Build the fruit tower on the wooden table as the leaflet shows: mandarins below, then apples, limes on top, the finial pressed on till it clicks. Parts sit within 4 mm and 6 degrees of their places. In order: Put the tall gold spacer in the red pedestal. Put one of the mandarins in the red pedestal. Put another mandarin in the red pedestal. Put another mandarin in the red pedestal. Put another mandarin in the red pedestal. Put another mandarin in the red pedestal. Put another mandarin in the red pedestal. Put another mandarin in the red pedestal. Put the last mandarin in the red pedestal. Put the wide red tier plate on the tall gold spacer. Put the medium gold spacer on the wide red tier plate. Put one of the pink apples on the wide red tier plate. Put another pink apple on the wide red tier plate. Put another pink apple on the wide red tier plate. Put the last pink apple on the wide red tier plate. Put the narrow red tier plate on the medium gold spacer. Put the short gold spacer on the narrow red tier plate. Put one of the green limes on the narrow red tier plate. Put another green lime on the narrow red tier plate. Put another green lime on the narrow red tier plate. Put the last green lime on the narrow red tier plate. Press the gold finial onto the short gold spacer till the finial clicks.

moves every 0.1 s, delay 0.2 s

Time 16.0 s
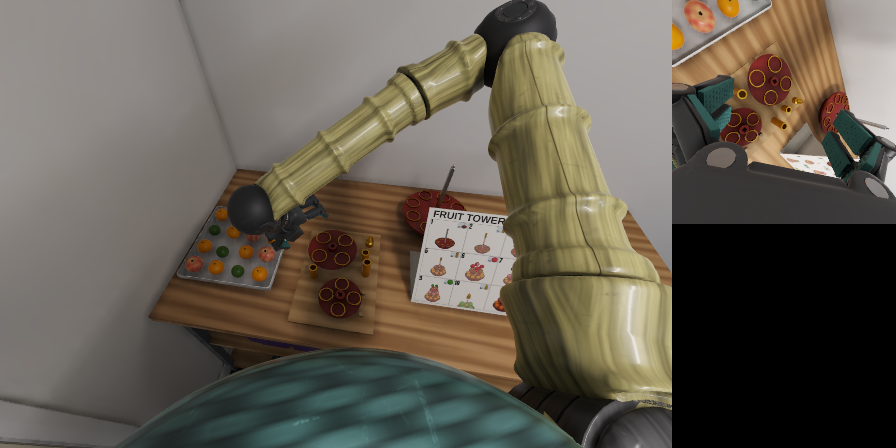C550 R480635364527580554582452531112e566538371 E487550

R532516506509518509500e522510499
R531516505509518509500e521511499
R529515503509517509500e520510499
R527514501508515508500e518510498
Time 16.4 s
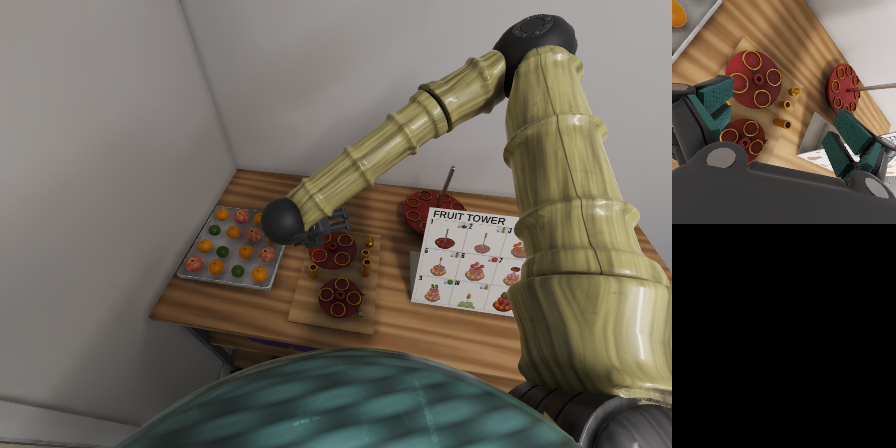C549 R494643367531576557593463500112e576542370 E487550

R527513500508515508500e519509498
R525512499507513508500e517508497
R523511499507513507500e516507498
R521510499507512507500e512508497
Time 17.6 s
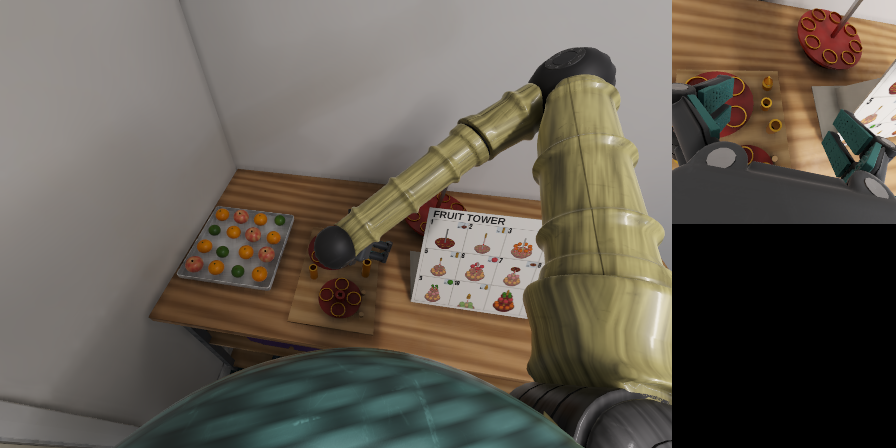C549 R519656366537571560586497450112e594552367 E487550

R503501499
hold
R500500500
hold
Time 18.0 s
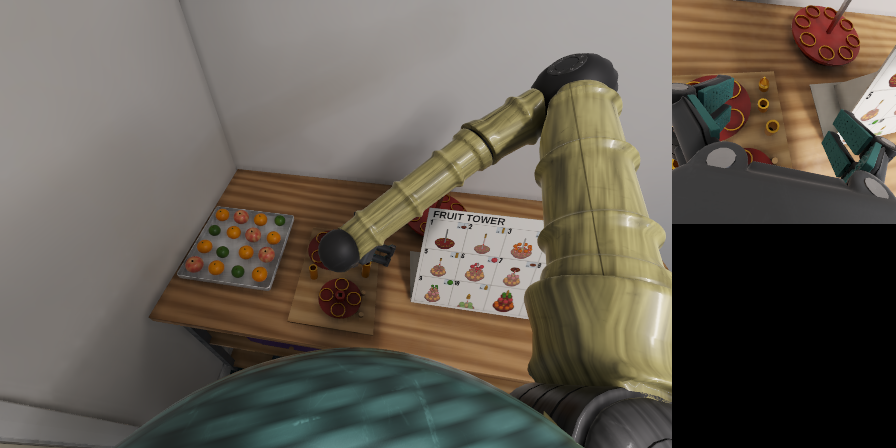C549 R521656365537571560585500447112e595553367 E487550

R500500500
hold
R500502499500500500490
R499507500
R499515500500501500465
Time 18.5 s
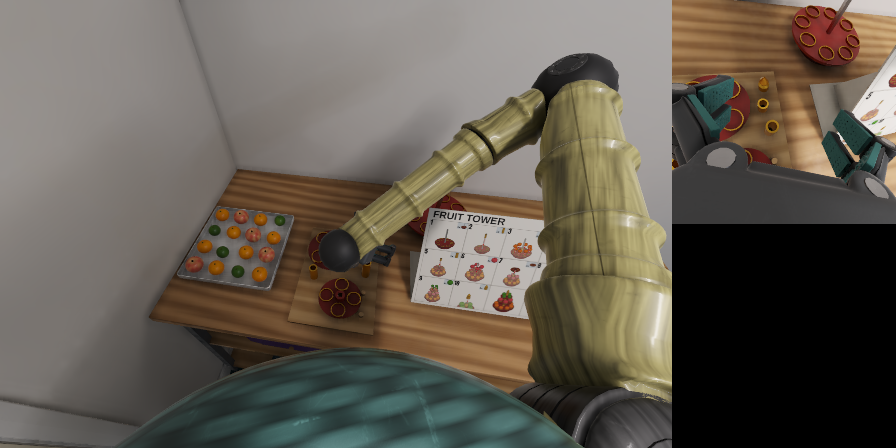C549 R521656365537571560585500447112e595553367 E487550

R499523500
R500528501500500500464
R499531501
R499532500500500500483
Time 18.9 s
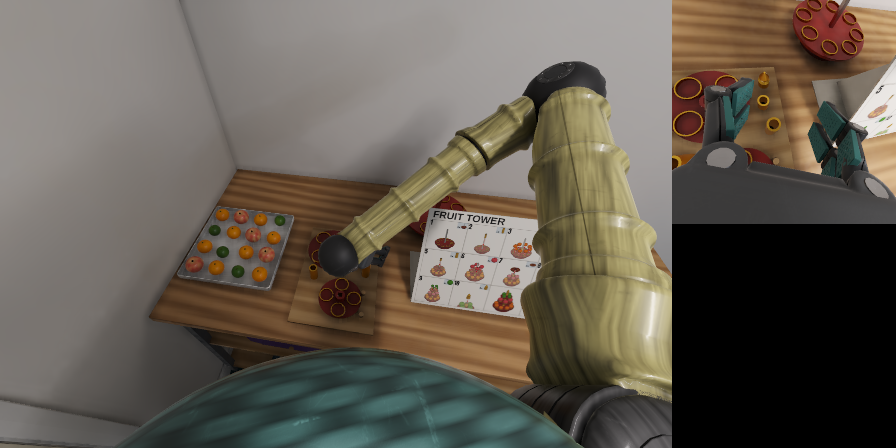C549 R521664366538571560584500446073e593559369 E487550

R499533500
R500530500
R500525499
R500518499
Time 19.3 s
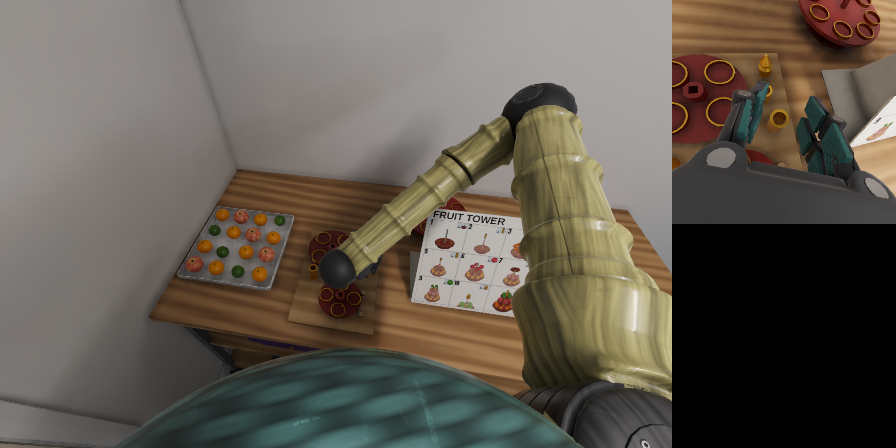C549 R521678366538571559584499446048e589569371 E487550

R500511499
R499505500500500501460
R499501500500500501460
R500500500500499500460e497497501
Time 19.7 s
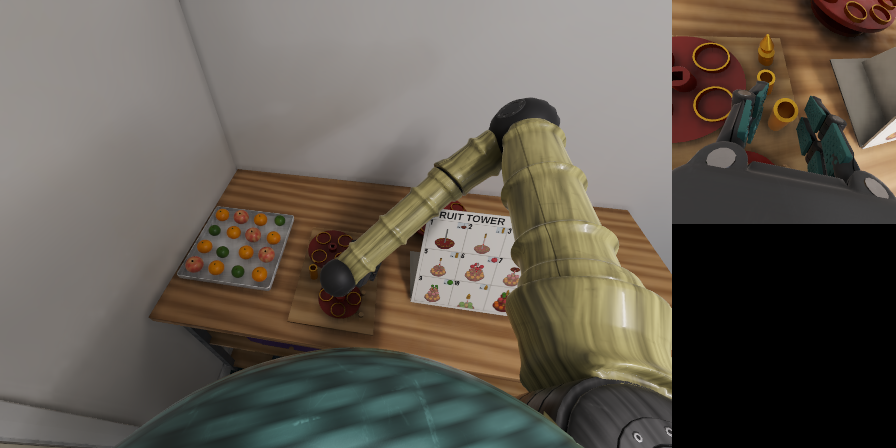C549 R521685366538571559584500446048e587573371 E487550

R500500500500499500466
R500500500500500500500
hold
hold
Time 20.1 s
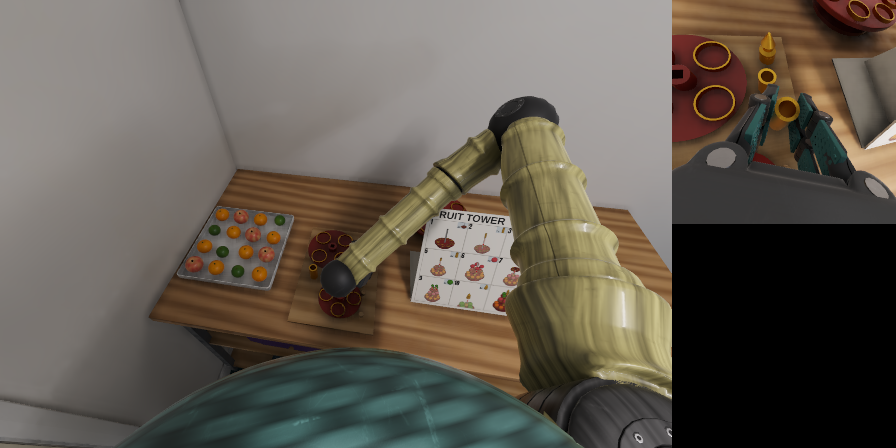C549 R521685366537571560585500447025e587572371 E487550

hold
R499497500
R499492500
R501484501
R503476502
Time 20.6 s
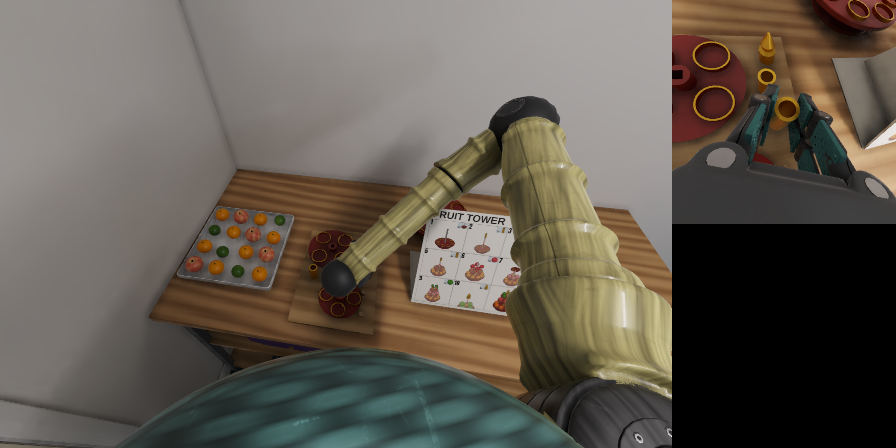C549 R521684366537571560585500447025e587571371 E487550

R509469508500502500500
R517464516500503500500
R526462523500504500500
R532461527500505499500
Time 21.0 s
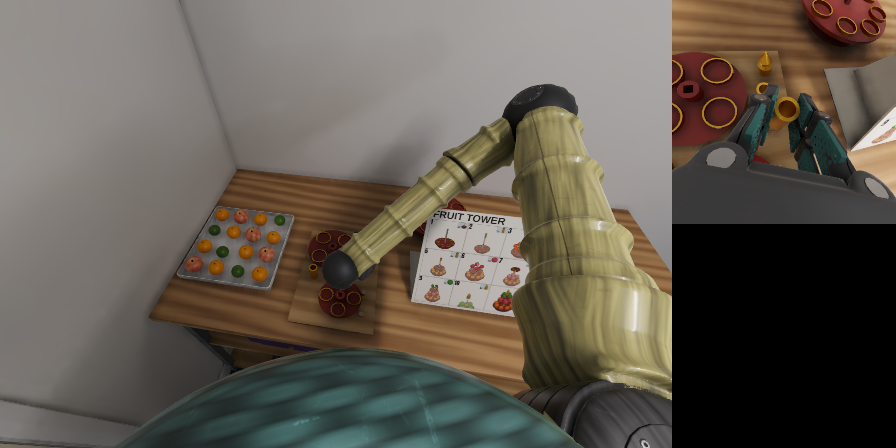C549 R524673368538571559584500446025e596561368 E487550

R534461530501506499500
R533461530501506500500
R533461530500505500500
R534460530500505499500
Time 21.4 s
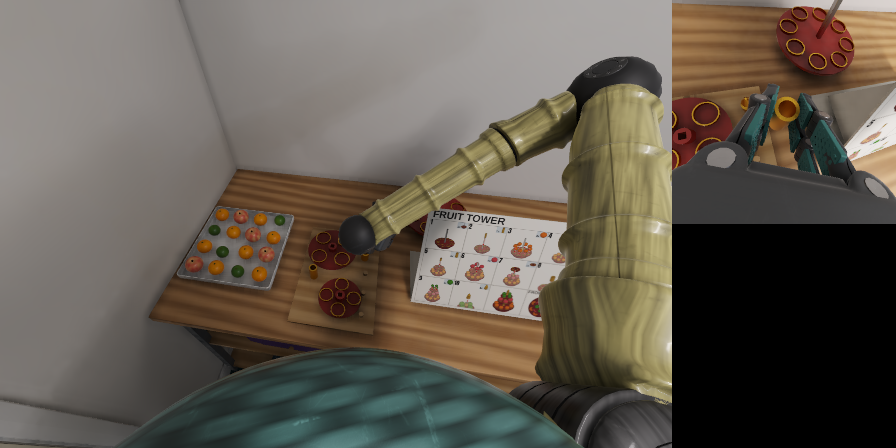C549 R537657380542571556580500440025e614548357 E487550

R534461530500505499500
R533461530501505499500
R533460530501506500500
R533461529501506500500
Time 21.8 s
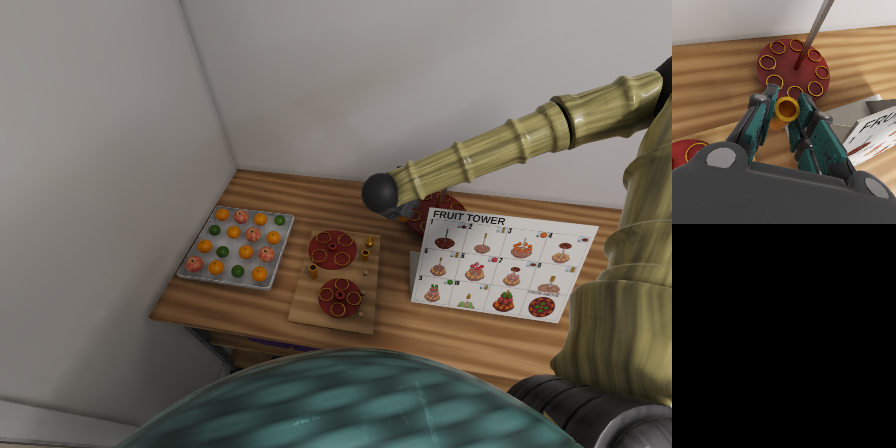C549 R552640394546571553575500434025e630539344 E487550

R533461530500505499500
R533461531500505499500
R533460530501505499500
R532461529501505499500
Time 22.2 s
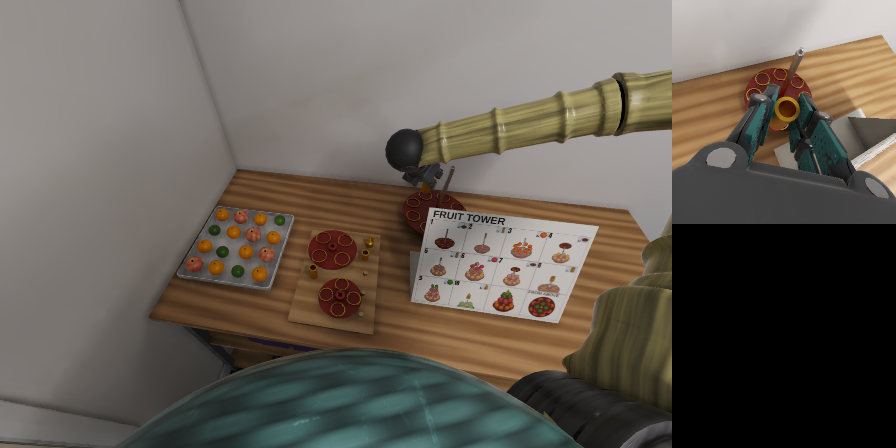C549 R566623407551571549570500428025e640535333 E487550

R533469530500505500500
R532483529500505500500
R531502528501505499500
R529520527501505499500
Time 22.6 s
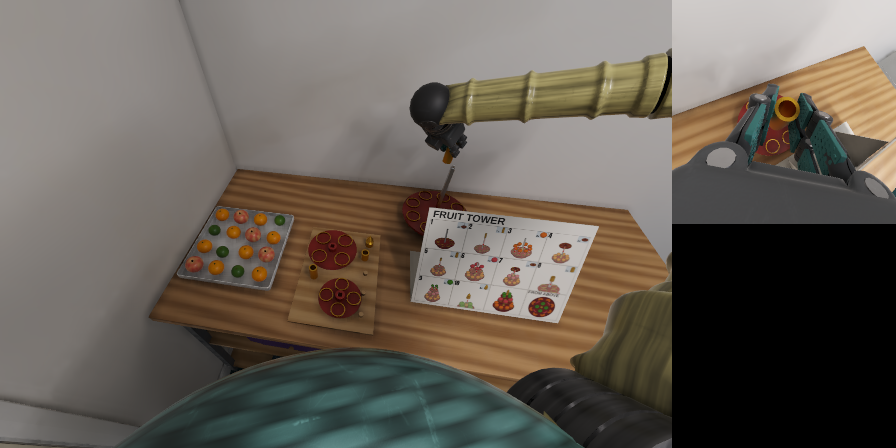C549 R581609420554572545564500423025e645534328 E487550

R524527522501504499500
R516522515501503500500
R509513507
R502505501
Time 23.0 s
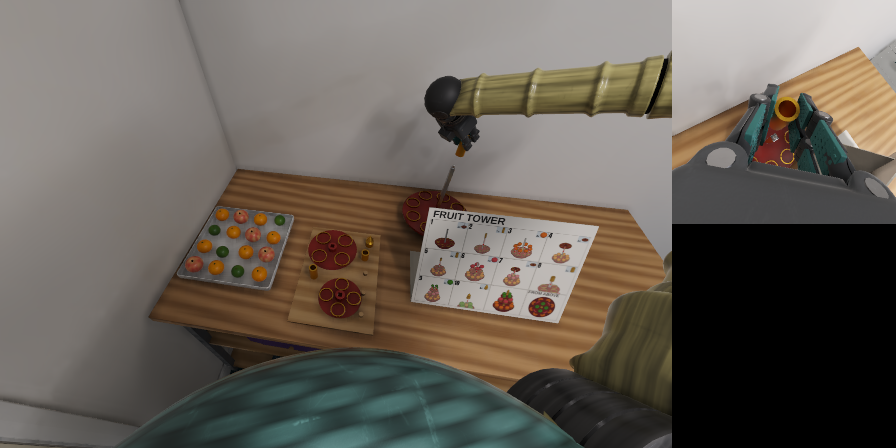C550 R593616430557571541558500419025e644537330 E487550

hold
hold
hold
hold
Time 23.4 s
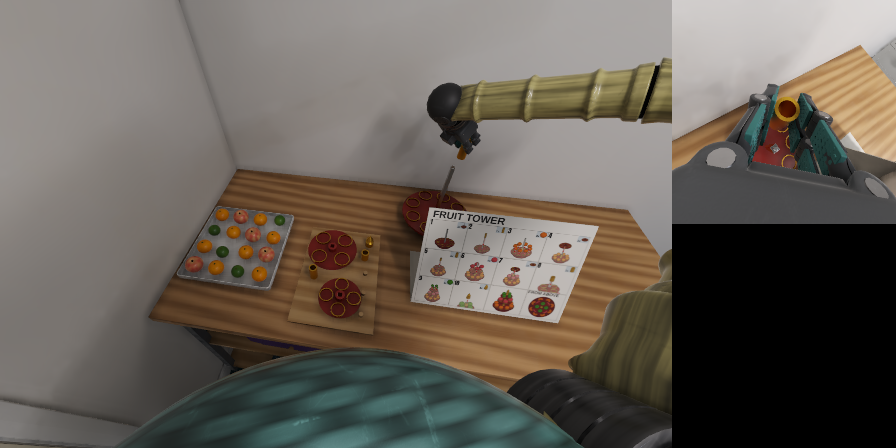C549 R594618432557571541558501418025e644538330 E487550

hold
hold
R498499500
hold
hold
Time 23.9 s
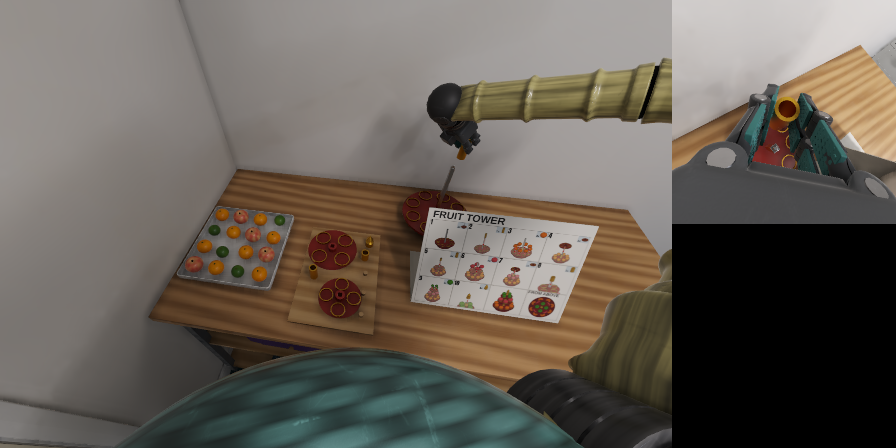C549 R594618432557571541558501418025e644538330 E487550

hold
R496499495
R492499491
R488500486e501503500
R485502483
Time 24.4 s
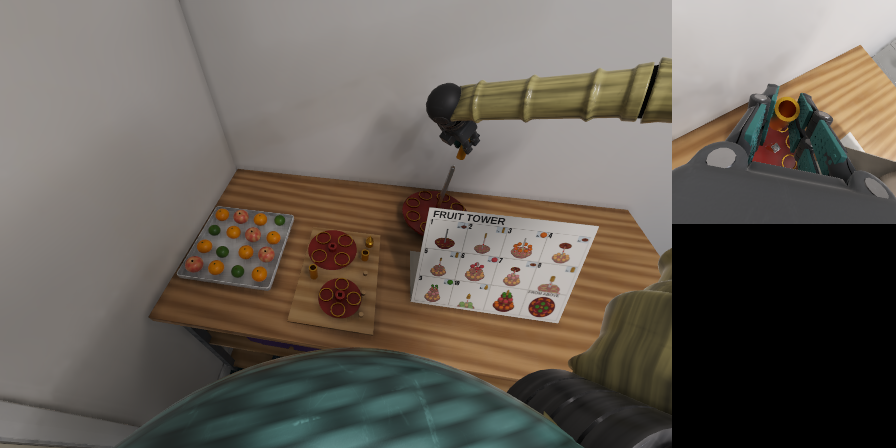C550 R593618431557571541558501418025e644537330 E487550

R488506486
R492507491
R496509496
R498509498
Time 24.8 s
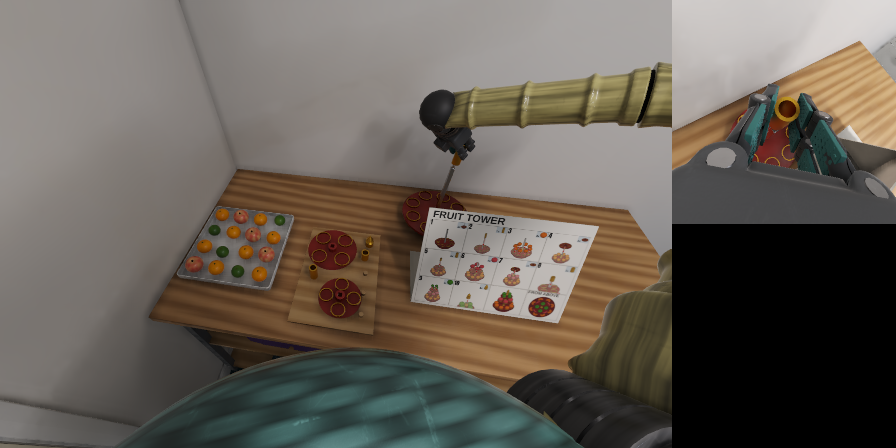C549 R588620425557571541558501418025e644539331 E487550

R499507499
R499504500
hold
hold
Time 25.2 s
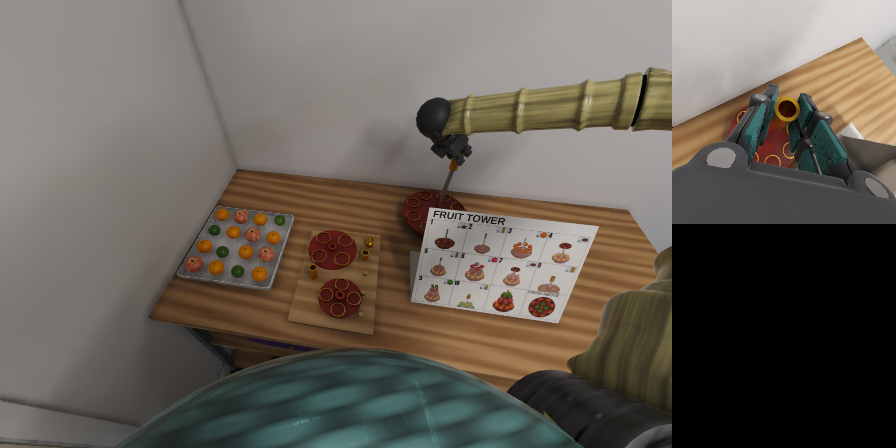C550 R587624424557571541558501418025e643539332 E487550

hold
R499503499
R499509499
R500518499
R500525500
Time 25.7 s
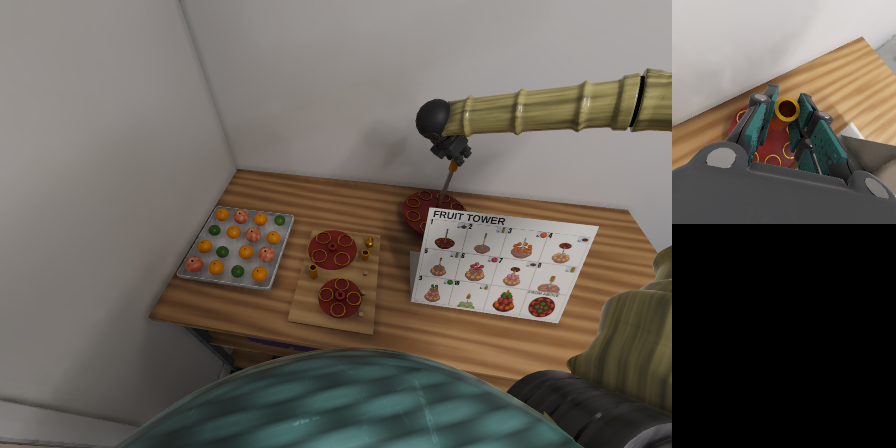C549 R587625424557571541558501418025e643540333 E487550

R500530499
R499532499
R499533499
R500533499
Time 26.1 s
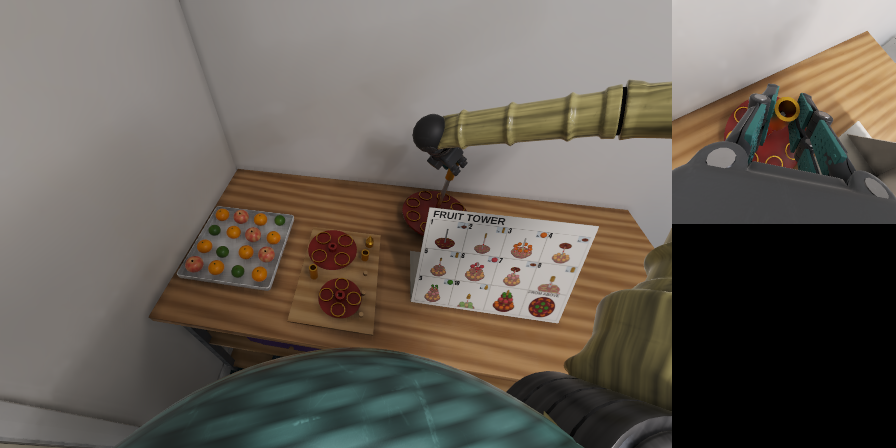C550 R587637424557571541558501418025e640544336 E487550

R500534499
R500534499
R500534499
R500533499
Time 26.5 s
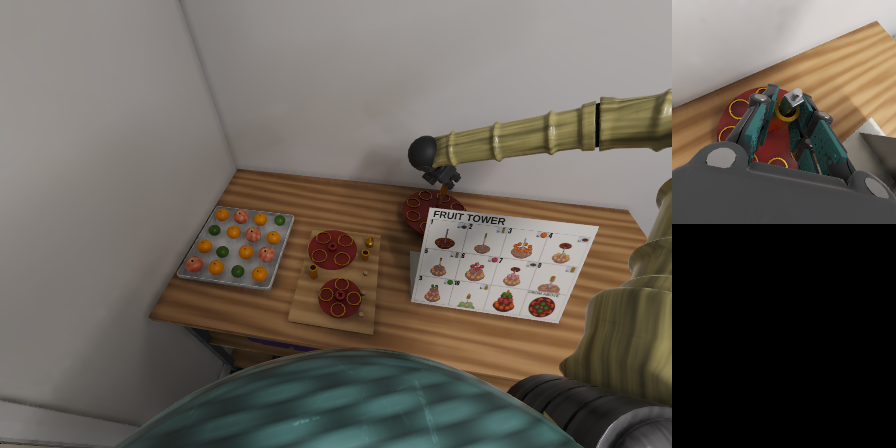C550 R587651424558571541558500418025e637549341 E487550

R500533499
R500532499
R500527499
R500521499
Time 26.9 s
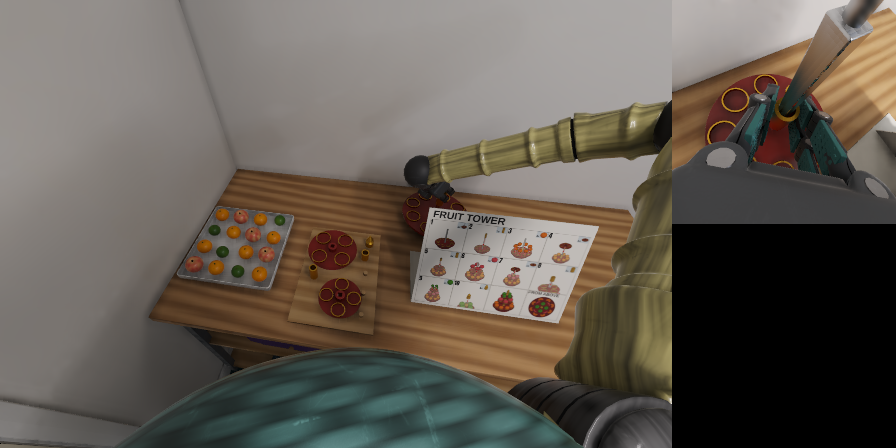C550 R587666424558571541558500418025e633555345 E487550

R500513499
R500507499500500500523
hold
hold
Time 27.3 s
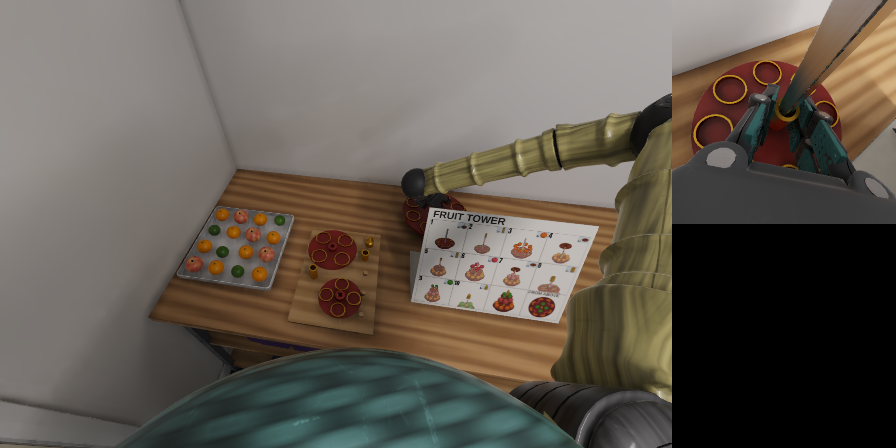C550 R587674424557571541558500418025e631558347 E487550

hold
R499499499
R497496498
R493492495
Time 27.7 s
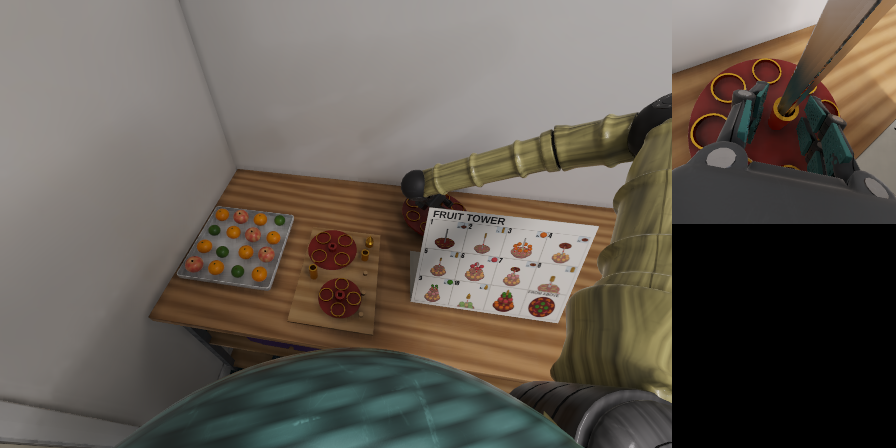C549 R587675424557571541558500418048e631558347 E487550

R487486491
R480483487
R470483484499499501500
R461487482498498501500
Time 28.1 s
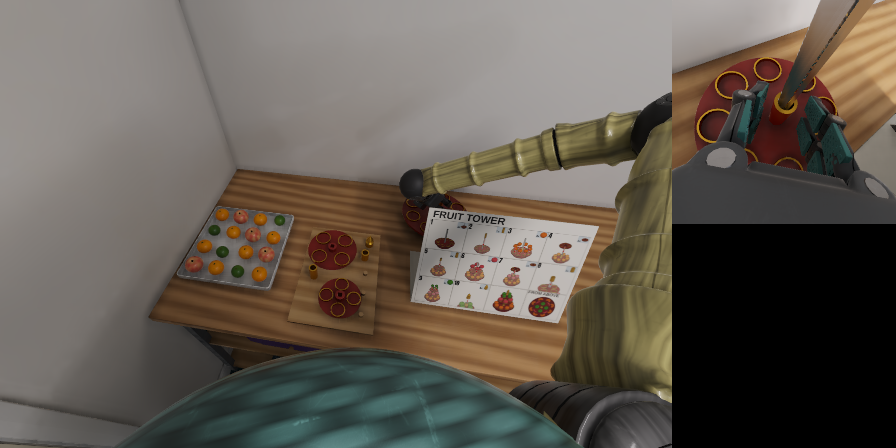C550 R584671421557571541558501418048e631555347 E487550

R451494484496496502500
R443500486494494503500
R438503487492492505500e472503519
R437504487492491505503
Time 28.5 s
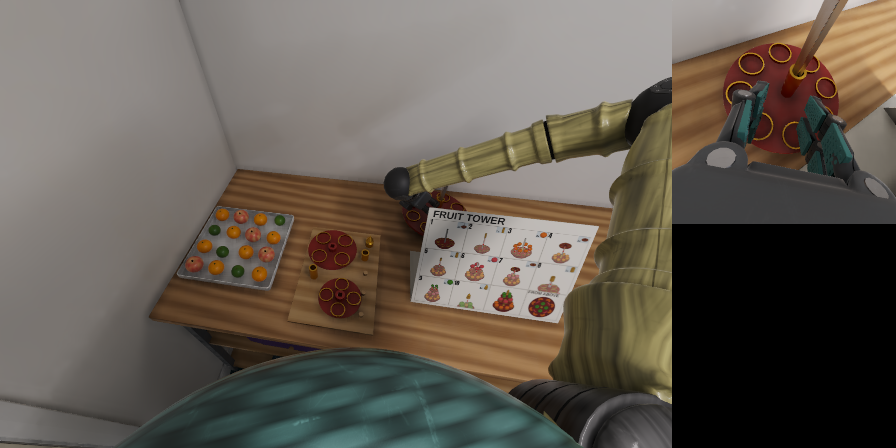C549 R566666414553574541562499421048e622553353 E487550

R437505488492491505500
R437505488492491505500
R437505488491491506500
R437504488491491506500
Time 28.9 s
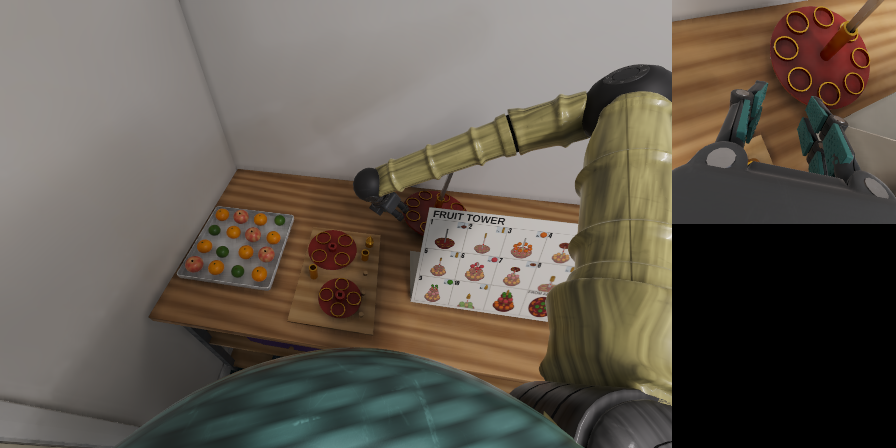C549 R539668409543582538572495430051e608554362 E487550

R438505488492491506500
R436505488492491506500
R437505489492491505500e462510514
R437505488492491505503e464511512
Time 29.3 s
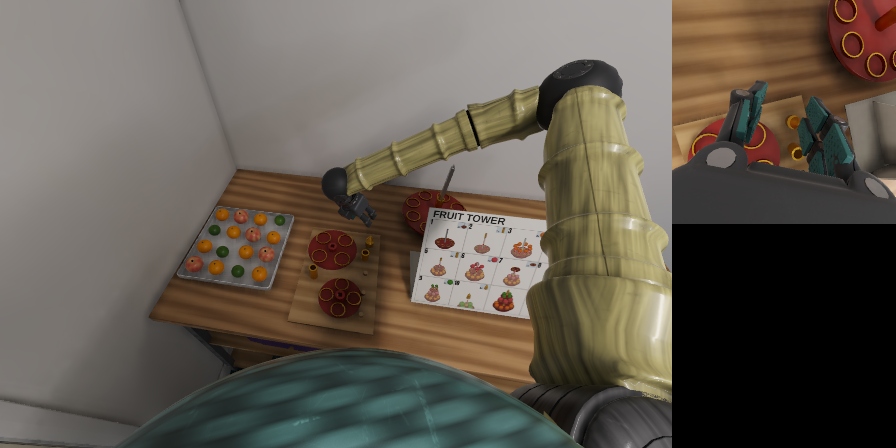C549 R512671403532589532581492441051e592556369 E487550

R437505487492491506500e462513511
R437504487492491506500
R437504488492491506500
R436505488492491506500
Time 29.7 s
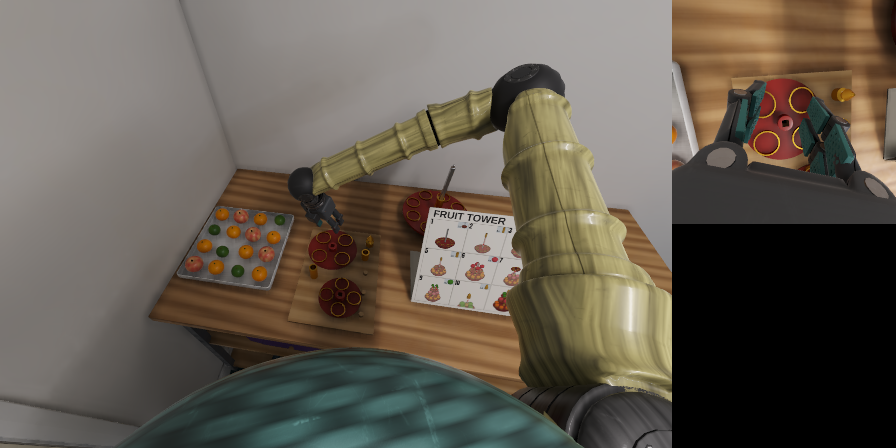C550 R485673398522594525588492453054e575561374 E487550

R437505488492491506500
R438504488492491506500
R438505488492491506500e460520502
R438504489493491506503e460523501
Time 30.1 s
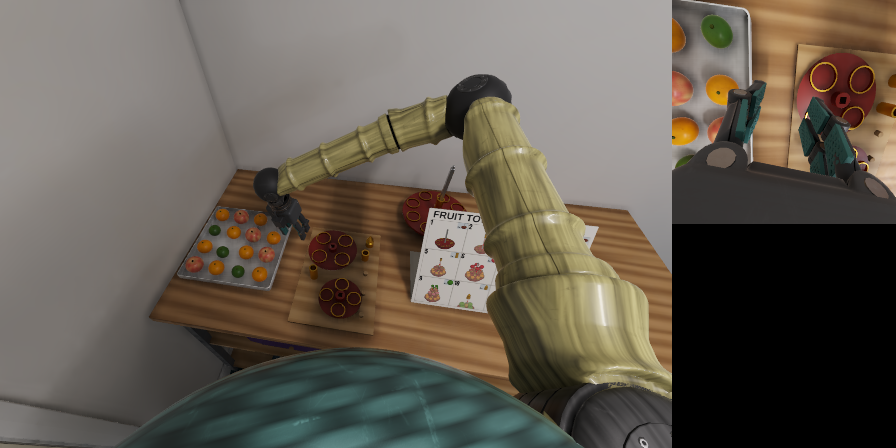C549 R457675392512598515594494467054e556567376 E487550

R440504489493492505500
R444503490493493505500
R458505491495494504500
R474502496497496503500
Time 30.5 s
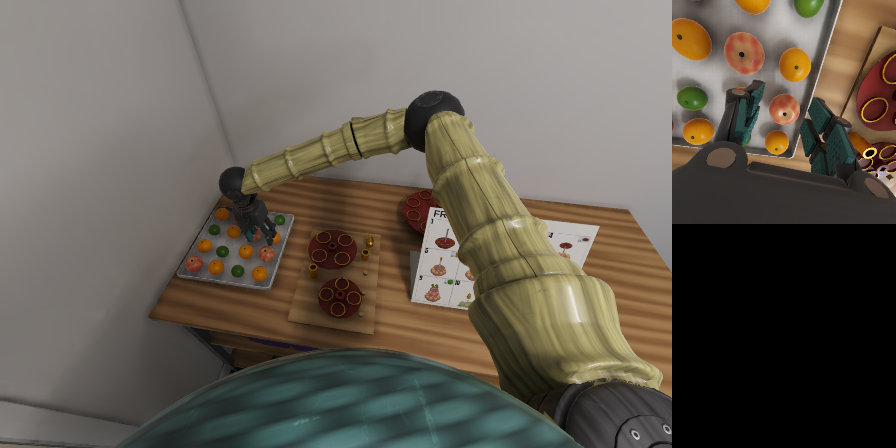C549 R431677387504600504598497479057e538575376 E487550

R489501499
R497500500
hold
hold
